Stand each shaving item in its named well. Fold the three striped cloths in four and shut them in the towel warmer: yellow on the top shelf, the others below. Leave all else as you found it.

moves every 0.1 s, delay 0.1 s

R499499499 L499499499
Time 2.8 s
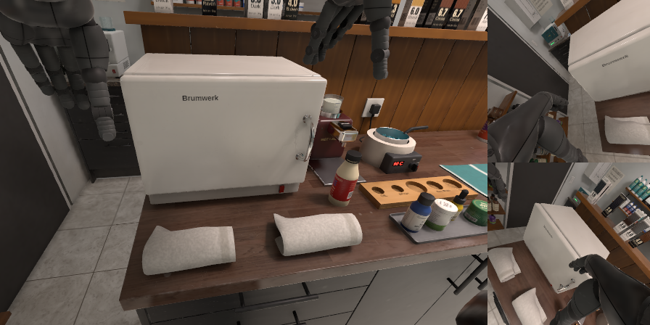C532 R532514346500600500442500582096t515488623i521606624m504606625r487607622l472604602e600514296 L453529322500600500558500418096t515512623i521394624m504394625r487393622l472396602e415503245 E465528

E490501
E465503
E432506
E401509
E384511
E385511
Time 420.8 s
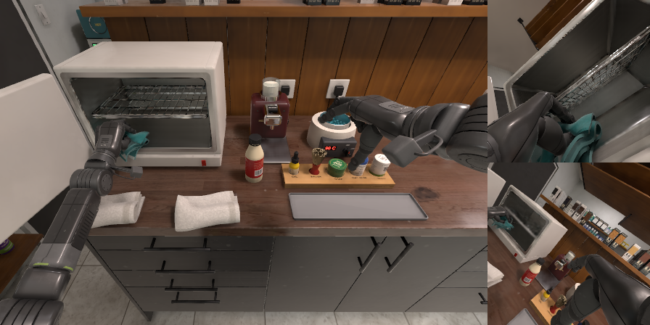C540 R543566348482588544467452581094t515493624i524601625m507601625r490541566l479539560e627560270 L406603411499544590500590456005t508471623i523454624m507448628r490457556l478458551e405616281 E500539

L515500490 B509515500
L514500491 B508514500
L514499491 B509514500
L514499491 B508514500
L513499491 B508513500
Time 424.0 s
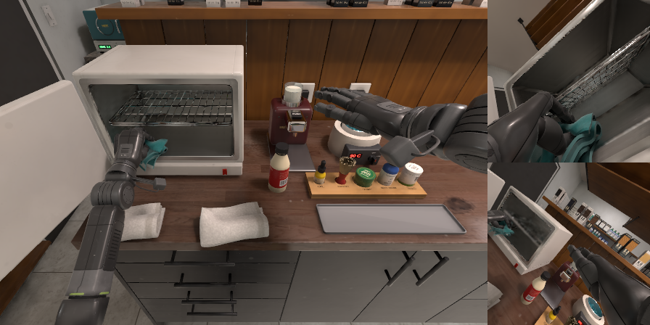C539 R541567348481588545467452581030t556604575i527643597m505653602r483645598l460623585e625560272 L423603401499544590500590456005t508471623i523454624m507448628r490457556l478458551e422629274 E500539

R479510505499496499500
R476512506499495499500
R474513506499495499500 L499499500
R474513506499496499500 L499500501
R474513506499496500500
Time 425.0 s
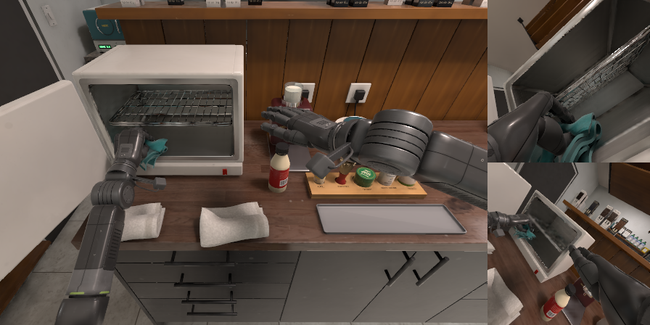C540 R518580354478590537453457577030t556604574i527643597m505653602r483645597l460623585e612568291 L423603401499544590500590456005t508471623i523454624m507448628r490457556l478458551e422628274 E500539

R475512506499495499500 L499500500
R474513506498495499500
R475512506499496499500
R475513506499496500500 L500499500
R475513505499496500500
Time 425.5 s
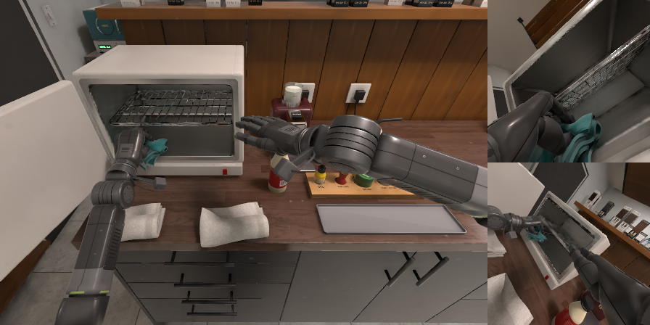C540 R505587358477592533446460574030t556604574i527643597m505653602r483645597l460623585e603570299 L423603402499544590500590456005t508471623i523454624m507448628r490457556l478458551e422628274 E500539

R475513505499495499500
R475512506499495499500
R475512506499496499500 L500499500
R475512507499496500500
R476512508500496500500e481503510
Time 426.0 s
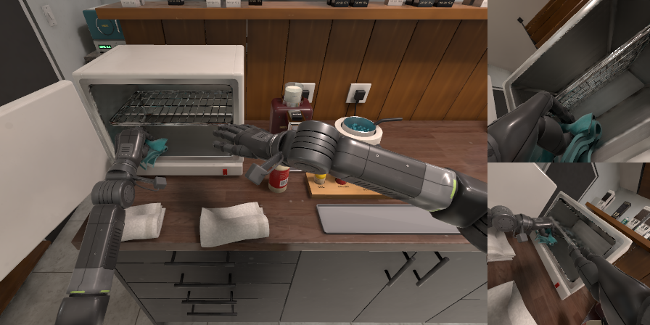C540 R492594361476593529440463571030t556604574i527643597m505653602r483645597l460623585e593574306 L423603402499544590500590456005t508471623i523454624m507448628r490457556l478458551e422628275 E500539

R477512510500496500500
R477511512500497500500 L500500500
R478511513500497500500
R479512514 L500499500
R479512515500498500500
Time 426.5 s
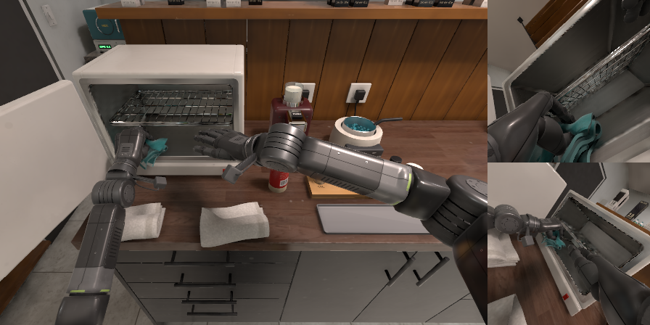C540 R480601367475593526435464567030t556604574i527643597m505653602r483645597l460623585e582576311 L423603402499544590500590456005t508471623i523454624m507448628r490457556l478458551e422628275 E500539

R478511514500497500500
R478511514500497500500 L500499500
R478511514500497500500
R479511514500498500500
R479511514500498500500 L501499500
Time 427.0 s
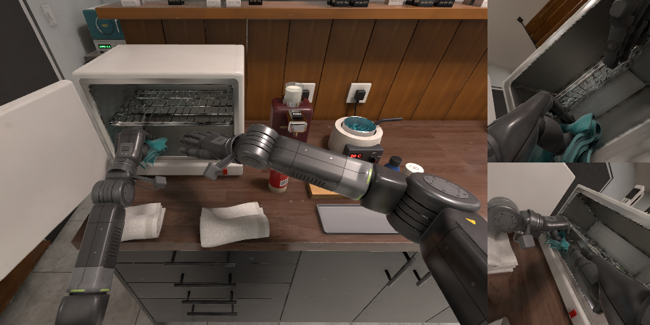C540 R469607374474593524432465564030t556604574i527643597m505653602r483645597l460623585e570577314 L423603402499544590500590456005t508471623i523454624m507448628r490457556l478458551e422628275 E500539

R479510514500498500500
R479509515501498500500
R478507516501498500500e470496503 L501499500
R478506517e468494502
R480503516
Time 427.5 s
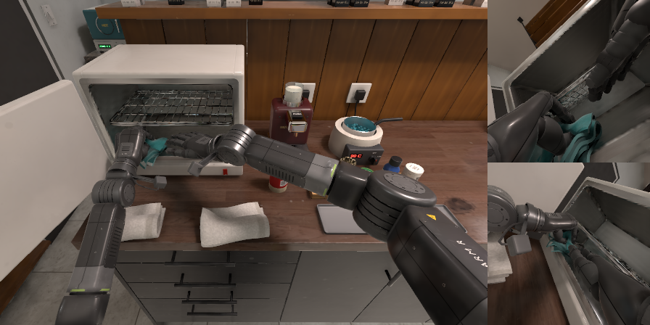C540 R458613382474594523429465561030t556604574i527643597m505653602r483645597l460623585e555577316 L423603402499544590500590456005t508471623i523454624m507448628r490457556l478458551e422628275 E500539

R484502514 L501499500
R488501511e477493500
R492501507e483492501 L501499500
R495500504e489494500
hold
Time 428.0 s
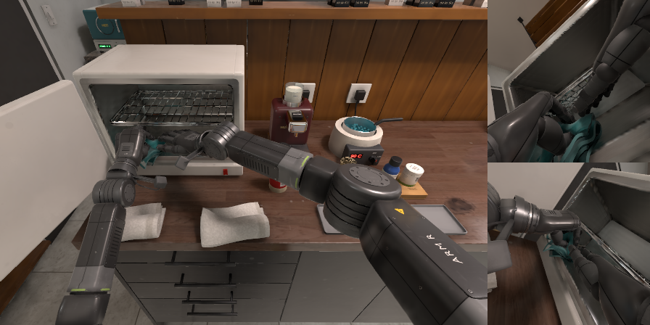C540 R450615389474594523429465561030t556604574i527643597m505653602r483645597l460623585e542574316 L423603403499544590500590456005t508471623i523454624m507448628r490457556l478458551e423628275 E500539

hold
hold
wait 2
R502498499
hold
R502498499
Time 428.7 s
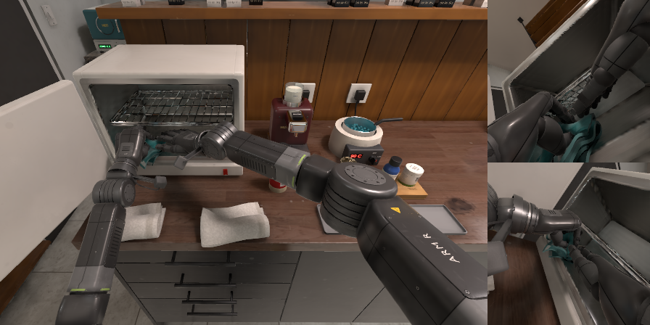C540 R449615390473594523429465561030t556604574i527643597m505653602r483645597l460623585e541574316 L423603403499544590501590456005t508471623i523454624m507448628r490457556l478458551e422628275 E500539

hold
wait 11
R501500499
R501502499
R501504499
R501505499
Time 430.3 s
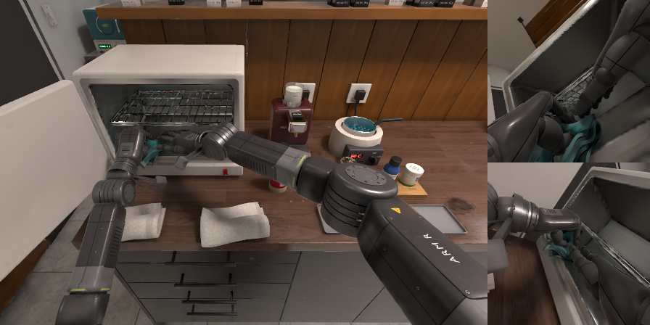C540 R449616390473594523429465561030t556604574i527643597m505653602r483645597l460623585e542574316 L423603403499544590500590456005t508471623i523454624m507448628r490457556l478458551e422628275 E500539

R501505499
R501504499
R501504499
R501505499
R501506499
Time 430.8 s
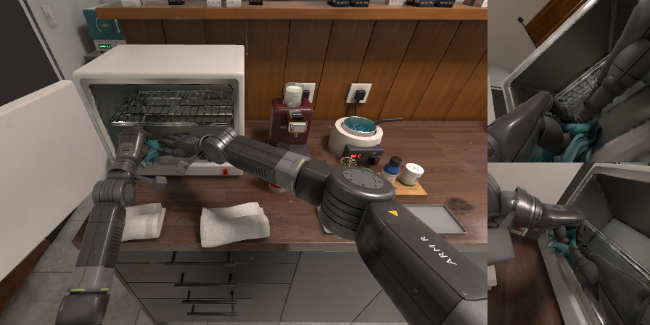C540 R449618390473594523429465561030t556604574i527644596m505653602r483645597l460623585e541575316 L423603403499544590500590456005t508471623i523454624m507448628r490457556l478458551e422628275 E500539

R501506499
R501505499
R501505499
R501505499i499498503
R501506499
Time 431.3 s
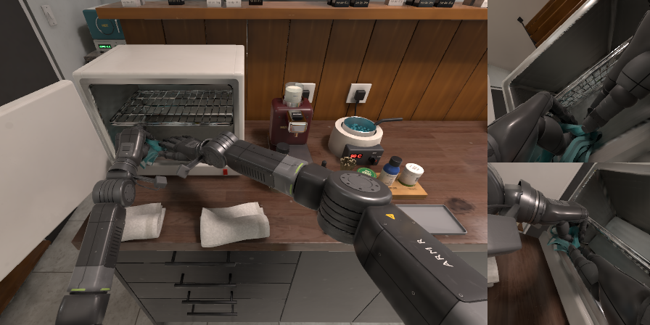C540 R449621390473593523429464561031t556604574i527645595m505654601r483645597l460623585e540577316 L423603403499544590500590456005t508471623i523454624m507448628r490457556l478458551e422628275 E500539

R501506499i500496504
R501499499500500500500i500497504
Ri500496505m500499501
R501497499499500499500i500495505
Ri501497503
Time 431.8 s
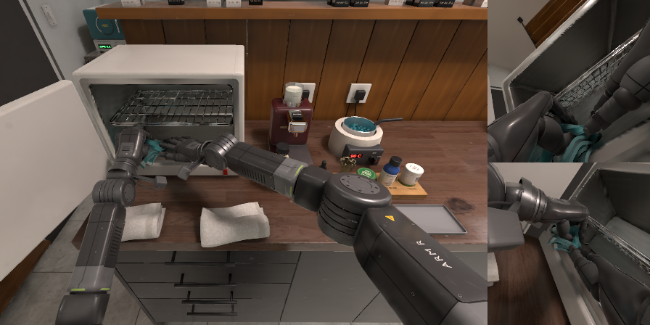C540 R449622390472593524430463561030t556604574i526644596m504653601r483645597l460623585e540578315 L423603403499544590500590456005t508471623i523454624m507448628r490457556l478458551e422628275 E500539

Ri501496503
hold
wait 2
L501498497
R501499498500500499500 L501497495t509472490i496510495m498516489r500501501l500500501
L501497493t507490498i501491502m500495498r500500503
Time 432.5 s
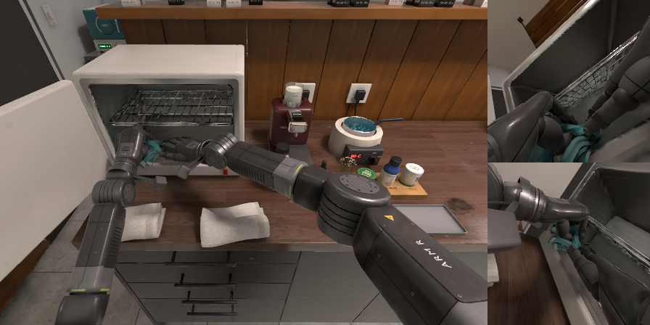C540 R449622390472593523430464561029t556604574i527642597m504653602r483645597l460623585e540578315 L423603402499544590500590456005t508471623i523454624m507448628r490457556l478458551e422628275 E500539

Ri500498503 L501496491t507507501i502479502m500482498r501503506l501503505
L501493490t507512502i502477501m500479498r500502505l501502504
Ri500499502 L501489489t507515502i500478499m500480498
L501485487t506517502i500488498m500478498r500500502l500500502
Ri500500501 L501482485t507519502i500496499m500476499r500500502
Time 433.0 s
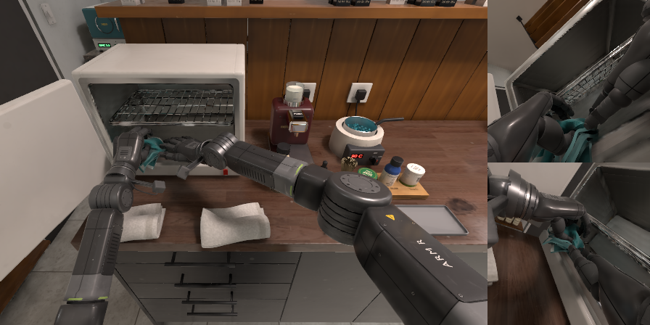C540 R449622389473593523429464561029t556604574i527642598m504653602r483645597l460623585e541578314 L423604398500546589500589454023t513470622i524425626m506439624r490459562l478460556e423629271 E500539

L501479485t506521502i500501500m500473500r500500502l500500502
Ri501500500 L502487490t504517500m500473500r500500502
L501491494m500477501r500500502l500500502
R501501502i500499500 L501493494t500503500m500480502r500500502
Ri500499500 L500495494498500501500t497494501l501500501
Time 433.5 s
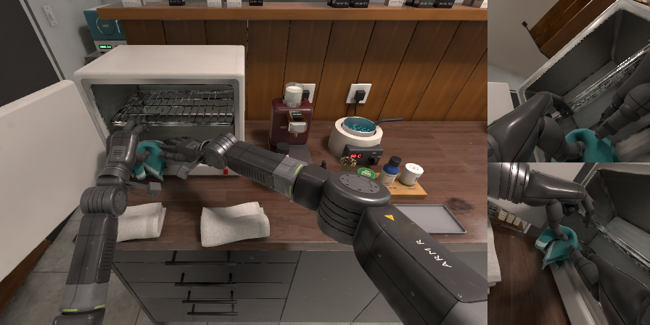C539 R449622390473593523429464561028t556604574i527641600m504653602r483645597l460623585e540578316 L423598393499543590501590457056t519493624i524425626m506418622r490460565l478461559e423631269 E500539

L500493492t496490501m500491503
Ri500504494 L500489490498500500500t497491500m500493503
Ri500505492 L500487489t499494500m501495503
Ri500505492 L500493491497500500500m501507502
Ri499501496 L499493493497500501500m500513500
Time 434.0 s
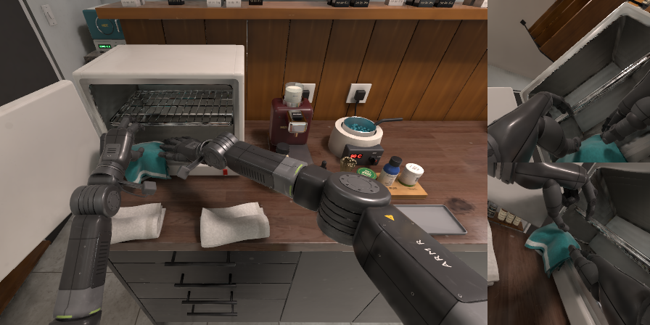C540 R449622390473593523429464561029t556604574i527642599m504653602r483645597l460623585e540578315 L422595389499546589501589454050t515483625i524425626m506411626r490459566l479461559e422632267 E500539

Ri500500499 L499491493497500500500m500512499
Ri500500499 L500491492497500500500
R501498498 L501490491497500500500
L501490491497500500500
L500490492497500500500
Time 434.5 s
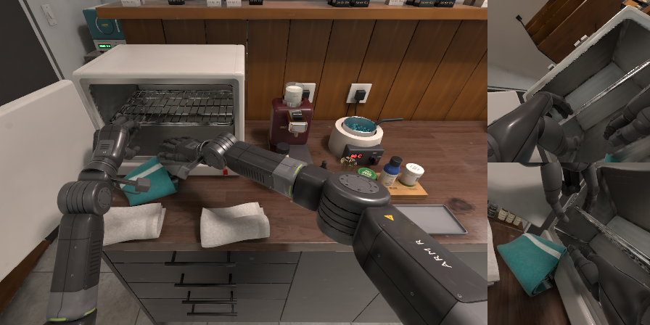C540 R449622390473594523429465561030t556604574i527643596m504653602r483645597l460623585e540578315 L422591385499551586501586449042t515482625i524425626m507424625r490459566l479461559e422631267 E500539

L500491492497500500500
L500492492497500500500
L500493491497500500500
L499494490497500500500
L499494490496500500500
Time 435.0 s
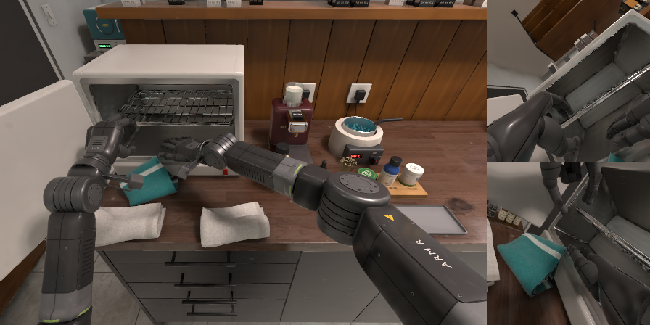C540 R449622390473594523429465561030t556604574i527643596m504653602r483645597l460623585e540578315 L421588381499555583501583445042t515482625i524425626m507424625r490459566l479461559e420631268 E500539

L500496491496500501500
L500496491496500501500
L500496491496500500500
L500495490496500500500
L500496490496500500500
